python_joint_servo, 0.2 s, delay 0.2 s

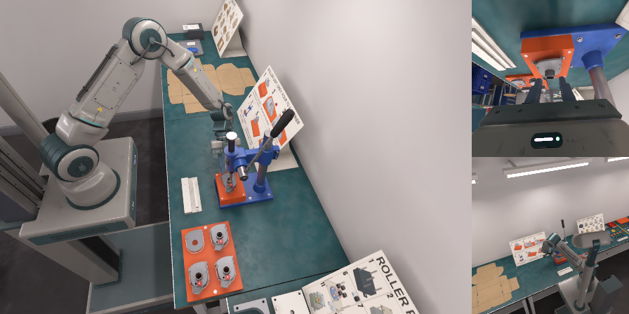R joints -38 49 -21 107 -30 47 136, 515 34 113, -1 -65 -76, 100 -1 -1, 35. Torso joints 599. Camera 398 -526 888, 16 62 -77, 98 -22 2
arm.servo_j([-0.660, 0.862, -0.370, 1.867, -0.523, 0.815, 2.380])
arm.gripper.move(0.035)
torso.move(0.599)

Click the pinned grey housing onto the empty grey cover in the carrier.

arm.servo_j([-0.621, 0.910, -0.376, 1.890, -0.577, 0.738, 2.413])
arm.gripper.move(0.032)
